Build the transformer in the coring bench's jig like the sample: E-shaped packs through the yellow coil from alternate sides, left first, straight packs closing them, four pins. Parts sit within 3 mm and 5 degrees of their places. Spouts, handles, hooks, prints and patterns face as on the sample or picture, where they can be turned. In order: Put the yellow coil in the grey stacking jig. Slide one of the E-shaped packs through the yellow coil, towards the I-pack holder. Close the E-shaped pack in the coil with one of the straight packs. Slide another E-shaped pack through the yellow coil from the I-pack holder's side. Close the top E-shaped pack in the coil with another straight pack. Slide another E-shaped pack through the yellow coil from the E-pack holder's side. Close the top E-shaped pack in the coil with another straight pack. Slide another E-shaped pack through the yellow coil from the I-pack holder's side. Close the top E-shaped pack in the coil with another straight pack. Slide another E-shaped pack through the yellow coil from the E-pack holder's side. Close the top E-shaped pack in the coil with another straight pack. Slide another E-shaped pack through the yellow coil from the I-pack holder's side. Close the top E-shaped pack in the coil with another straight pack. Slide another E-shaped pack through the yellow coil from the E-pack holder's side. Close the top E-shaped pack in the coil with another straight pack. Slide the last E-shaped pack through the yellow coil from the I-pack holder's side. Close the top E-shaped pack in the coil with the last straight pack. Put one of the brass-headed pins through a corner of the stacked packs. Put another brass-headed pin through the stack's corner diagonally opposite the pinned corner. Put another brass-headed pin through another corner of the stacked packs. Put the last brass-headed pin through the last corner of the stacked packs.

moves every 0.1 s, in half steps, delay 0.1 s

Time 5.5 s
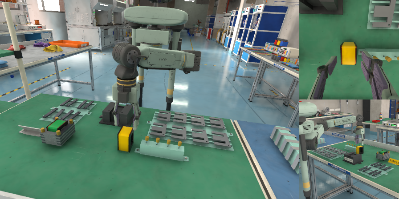C525 R486588387500600500599500483060e550541449

hold
R500512500
R500524500
R499540498
R499548498
R500542500
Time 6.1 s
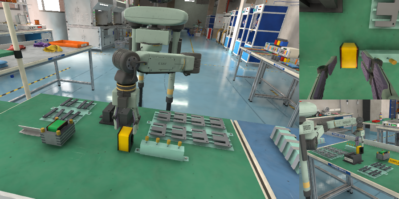C525 R486595387500600501599500483060e551545448

R500526500
R500512500
R500506500
hold
hold
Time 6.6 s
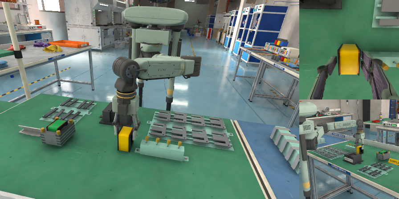C525 R486599387500600500599500483060e552547448

hold
R500500500500502500477
hold
hold
hold
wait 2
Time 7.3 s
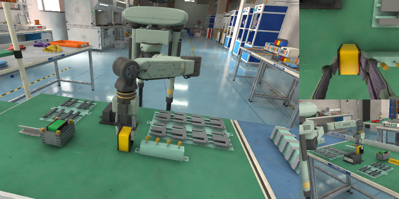C525 R486599387500600500598500482047e552547448

hold
hold
hold
hold
R500488500
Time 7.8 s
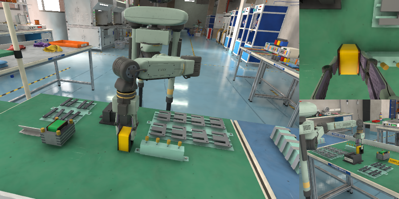C525 R486599387500600500598500482046e552547448

R498474504
R494452516
R488436535
R481430560
R476438581
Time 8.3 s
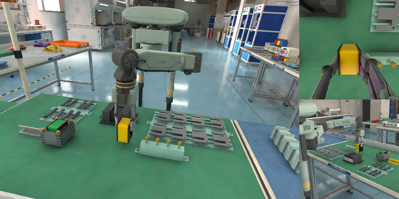C525 R483588394500600500598500482046e553541450

R473446590
R473454593
R471464597
R469472598
R469482601
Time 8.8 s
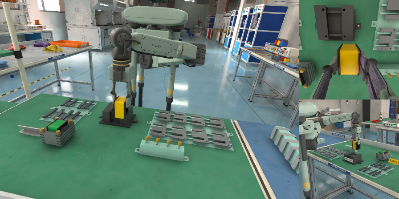C525 R476578419500600500598500482046e557534455

R469492598
R474502585
R482506564
R490510537501500502500
R494512516
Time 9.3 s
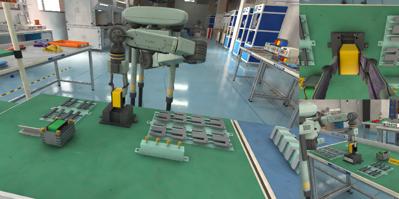C525 R471579438500600500598500482046e558532456

R498510504
hold
R500498500
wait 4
R500498500
R500500500
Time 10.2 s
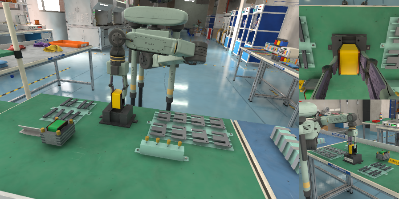C525 R471581438500600500598500482046e558533456

R500504500
R500506500500502500500
R500506500
R500506500
R500506500
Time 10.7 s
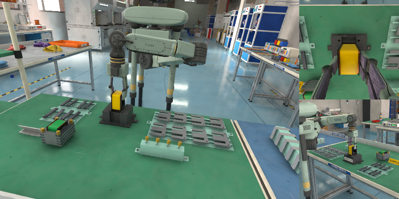C525 R471583438500600500598500481046e558535456

R500506500
R500506500
R500506500
R500510500
R500512500
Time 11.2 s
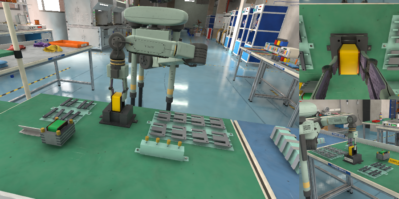C525 R470584438500600499598500481046e558535455

R500498500
R500496500503500500500
hold
hold
R500496500
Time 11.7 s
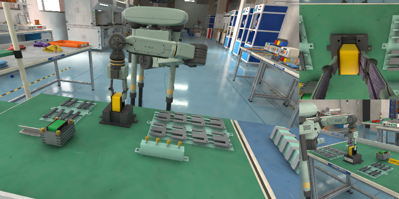C525 R470585438500600500598500481046e558535455

hold
hold
R500492500
R500490500
R500490500
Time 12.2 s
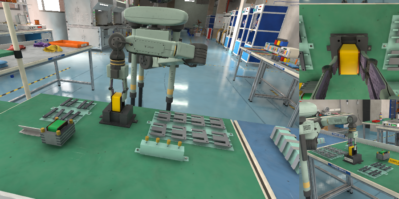C525 R470584438500600500598500481046e558535455

hold
hold
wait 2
R501496502500498500500
R501500502
R500504500
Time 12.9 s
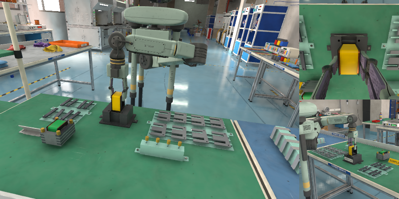C525 R471584438500600500598500482046e558535456

R500506500
R500506500
R500506500
R500504500
hold
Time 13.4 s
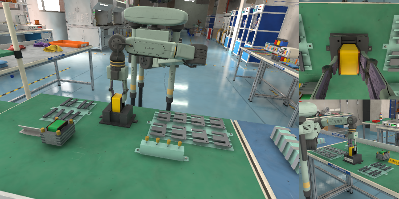C525 R470586438500600500598500482046e559536455

R501498502
hold
hold
R500500500500500500514
hold
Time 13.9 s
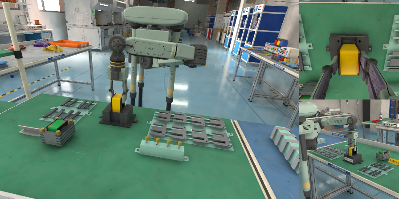C525 R471587438500600500598500482046e559536455

hold
hold
hold
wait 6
R502502499
hold
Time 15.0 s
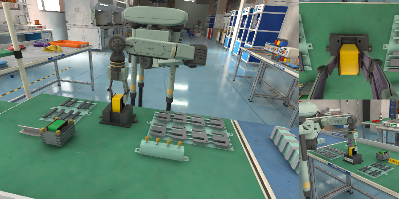C525 R471587438500600500598500482060e559536455

R500500500
hold
R500498500500500500540
R500490500500500500540
R500478500500500500540
R500454500500500500538
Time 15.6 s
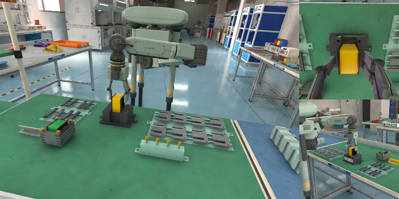C525 R471585438500600500598500482074e559535455

R502434499
R514434492500496500500
R533450484500492500500
R559472473500472500500
R578492464500448500500
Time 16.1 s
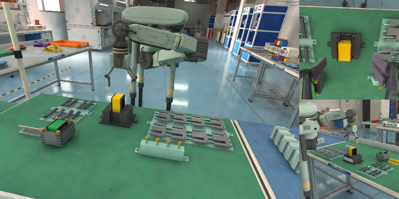C525 R477571435500600500600500491104e562530460

R591508459500428500500
R596520456500418500500
R595534457500414500500e548496557
R589546459500414500500
R585552461500416500500
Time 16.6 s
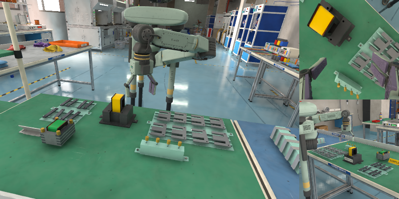C525 R501577424499600500581501559104e575530474

R585558461502414499500
R579564463502416499500
R568572468499422498500
R548578478499442498500
R522576489499468498500
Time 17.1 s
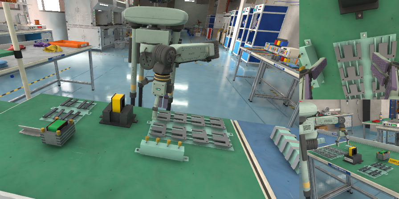C525 R520597415499600501522499598104e582534481

R508562497499486498500
R500540500
R500518500498500501500
R500508500
hold
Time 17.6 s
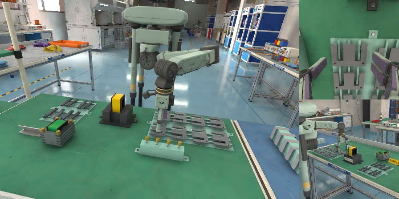C525 R521605415499600500518500598104e583539481

hold
hold
R498512501
R498524501
R498532501
R498528501
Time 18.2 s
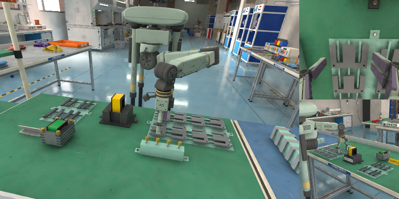C525 R520609415499600500518500598104e583541480

R500518500
hold
hold
hold
R500500500500498500482
hold
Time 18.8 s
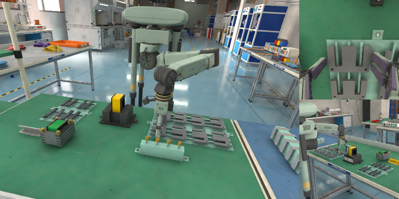C525 R520611415499600500518500598103e583542480

hold
hold
hold
hold
hold
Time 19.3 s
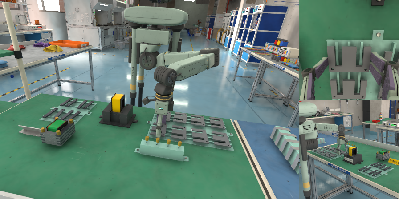C525 R520611415499600500517500598096e583542480

hold
hold
hold
R500490500
R497474502
R489454508
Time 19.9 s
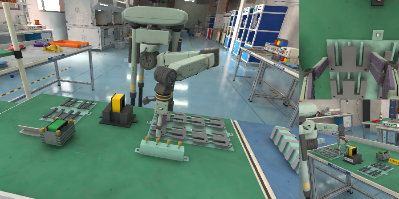C525 R520610415499600500517500598096e583541480

R478440521
R457440540
R439448556
R425458563
R421468561
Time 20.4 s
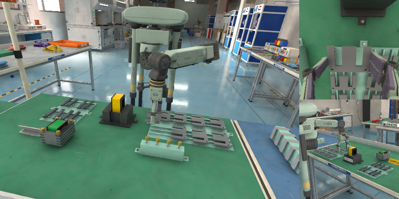C525 R510597424500600499517501598096e580532480

R417484549
R424498535
R439508521
R461508511
R480506502
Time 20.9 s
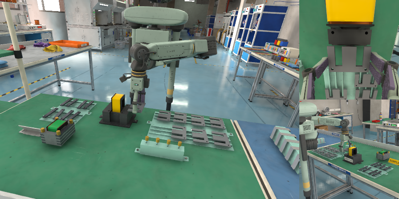C525 R492595434500600500517500598096e573528472

R491502501500500500500
R497500500
R500498500
hold
hold
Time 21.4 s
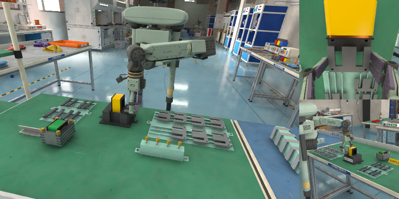C525 R490595434500600500517500598096e572528471

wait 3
R494504502
R485508503
R476512505
R469510505
R463506507e478514469
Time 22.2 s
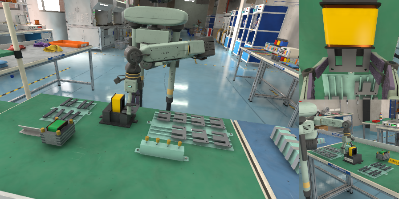C525 R486598435500600500517500598096e569528468

R457502509e475528461
R457500509e472522464
R459500507
R467498506
R478498503
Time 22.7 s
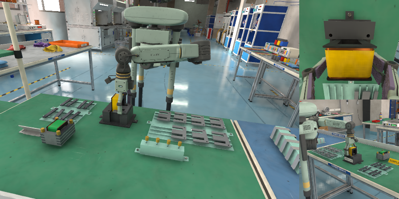C525 R475598437500600500517500598096e563532460

R487500502
R493500500
hold
R498500501
hold
hold
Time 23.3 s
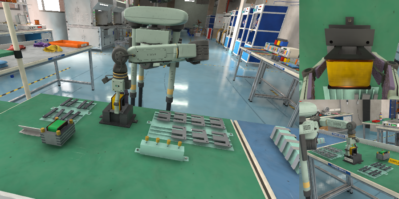C525 R473598438500600500517500598096e561532459

hold
R500500500500500500510
R500500500500500500508
hold
hold
hold
